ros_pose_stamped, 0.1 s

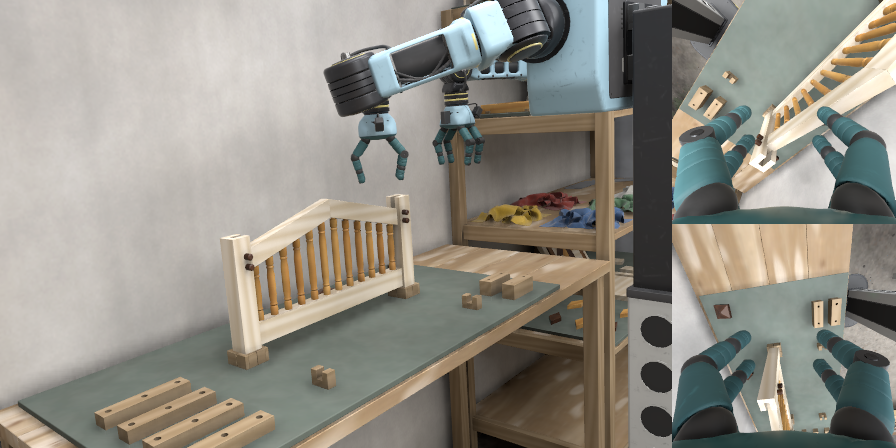R 453 -134 331, 0 0 -100, -99 10 0, 68, tips 18 -42 131, 19 42 131, -19 42 131, -19 -42 131. L 451 169 331, 0 0 -100, 71 71 0, 68, tips 18 42 131, 19 -42 131, -19 -42 131, -19 42 131. Base. Camera -489 1216 485, 71 -68 -18, -70 -71 -8
right_pose: {position: {x: 0.4530, y: -0.1342, z: 0.3311}, orientation: {x: 0.671, y: -0.742, z: 0.000, w: 0.001}}
right_gripper: {position: 0.0677}
right_thumb: {thumb_x: 0.0185, thumb_y: -0.0419, thumb_z: 0.1309}
right_index: {index_x: 0.0186, index_y: 0.0420, index_z: 0.1310}
right_middle: {middle_x: -0.0186, middle_y: 0.0419, middle_z: 0.1310}
right_ring: {ring_x: -0.0186, ring_y: -0.0419, ring_z: 0.1307}
left_pose: {position: {x: 0.4515, y: 0.1687, z: 0.3310}, orientation: {x: -0.382, y: -0.924, z: 0.001, w: 0.001}}
left_gripper: {position: 0.0680}
left_thumb: {thumb_x: 0.0182, thumb_y: 0.0423, thumb_z: 0.1313}
left_index: {index_x: 0.0186, index_y: -0.0419, index_z: 0.1312}
left_middle: {middle_x: -0.0186, middle_y: -0.0419, middle_z: 0.1315}
left_ring: {ring_x: -0.0186, ring_y: 0.0416, ring_z: 0.1312}
base: {forward: 0.0000, left: 0.0000, turn_left: 0.000}

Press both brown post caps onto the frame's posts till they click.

right_pose: {position: {x: 0.4529, y: -0.1338, z: 0.3312}, orientation: {x: 0.671, y: -0.742, z: 0.000, w: 0.002}}
right_gripper: {position: 0.0683}
right_thumb: {thumb_x: 0.0185, thumb_y: -0.0421, thumb_z: 0.1309}
right_index: {index_x: 0.0186, index_y: 0.0424, index_z: 0.1310}
right_middle: {middle_x: -0.0186, middle_y: 0.0422, middle_z: 0.1310}
right_ring: {ring_x: -0.0186, ring_y: -0.0419, ring_z: 0.1305}
left_pose: {position: {x: 0.4514, y: 0.1689, z: 0.3310}, orientation: {x: -0.382, y: -0.924, z: 0.001, w: 0.001}}
left_gripper: {position: 0.0681}
left_thumb: {thumb_x: 0.0182, thumb_y: 0.0422, thumb_z: 0.1313}
left_index: {index_x: 0.0186, index_y: -0.0425, index_z: 0.1312}
left_middle: {middle_x: -0.0186, middle_y: -0.0417, middle_z: 0.1313}
left_ring: {ring_x: -0.0186, ring_y: 0.0414, ring_z: 0.1310}
base: {forward: 0.0019, left: 0.0000, turn_left: 0.000}
